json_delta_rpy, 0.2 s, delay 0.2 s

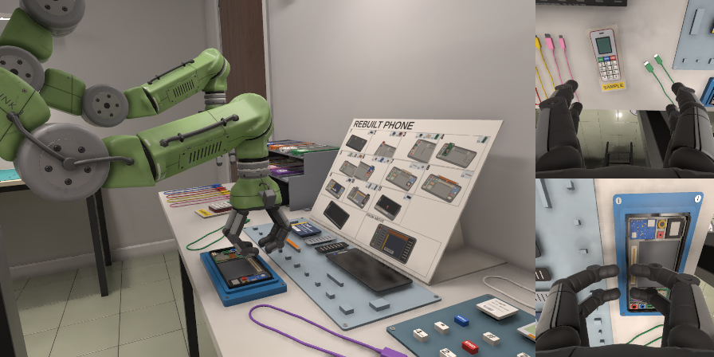R 406 -94 34, 0 -3 -100, -100 -1 0, 12, tips 18 -14 130, 18 14 131, -18 14 131, -18 -14 130. L 431 289 173, 0 0 -100, 0 -100 0, 126, tips 18 74 147, 18 -74 147, -18 -74 147, -18 74 147. Base. Camera 207 -693 303, 34 92 -19, 93 -36 -5

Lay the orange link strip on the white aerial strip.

{"right": {"position": {"x": 30.4, "y": 17.4, "z": -1.4}, "rotation": {"roll": -2.9, "pitch": 0.1, "yaw": 0.0}, "grip": 0.10}, "left": {"position": {"x": 0.2, "y": 0.4, "z": -0.2}}}
